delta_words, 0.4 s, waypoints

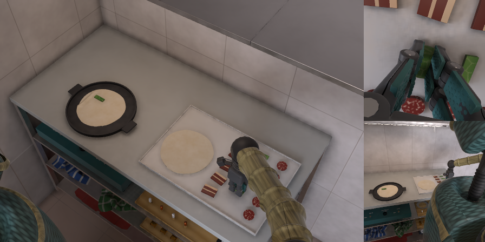R 180 1314 743, 0 100 0, 65 0 76, 13. Camera 1340, -1 78 62, 100 1 0

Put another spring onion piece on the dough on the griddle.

R left 2 up 19 away 1 tipaway 0 close 2
